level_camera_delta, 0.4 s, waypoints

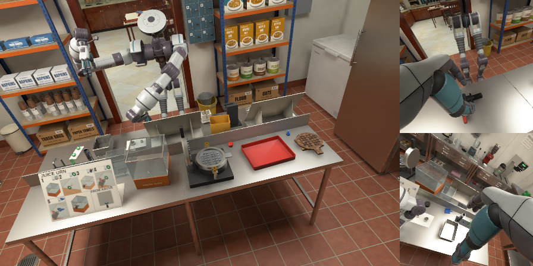R -850 604 1636, 0 100 0, 8 0 -100, 119, tips 21 -14 152, 30 130 154, 6 130 155. L -535 1140 1645, 37 93 7, 18 1 -98, 32, tips 21 -21 153, 22 -94 155, 9 -54 93. Base. Camera 1191, -7 61 79, 99 11 0

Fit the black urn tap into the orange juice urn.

R500500499 L500527496500500500501t500501500i499500500m500500500 B500500500
